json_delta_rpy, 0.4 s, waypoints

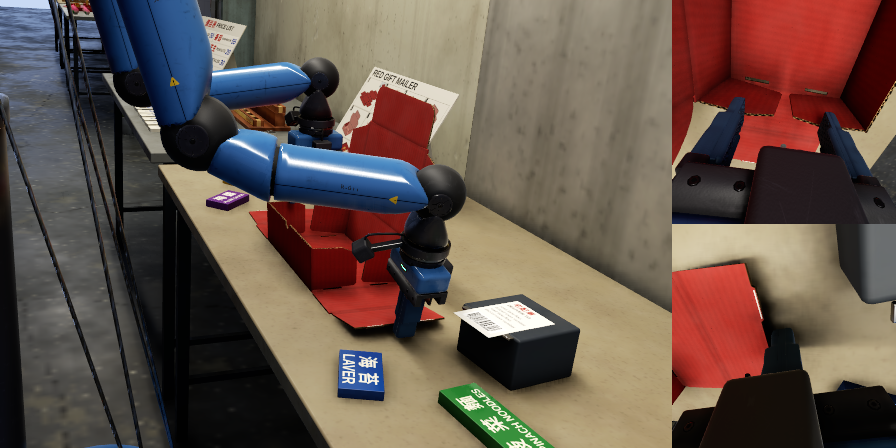R 463 -330 17, 0 19 -98, 0 -98 -19, 0. L 468 93 90, 2 1 -100, -100 0 -2, 77. Base. Camera -31 -1183 503, 38 87 -32, 92 -37 8

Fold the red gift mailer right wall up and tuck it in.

{"right": {"position": {"x": 4.7, "y": 18.9, "z": 23.0}, "rotation": {"roll": 13.7, "pitch": -6.0, "yaw": -3.1}, "grip": 0.43}, "left": {"position": {"x": -0.3, "y": 1.2, "z": -16.1}, "rotation": {"roll": -0.1, "pitch": 1.3, "yaw": -0.1}, "grip": 0.84}, "base": {"forward": 0.0, "left": -0.2, "turn_left": -0.1}}
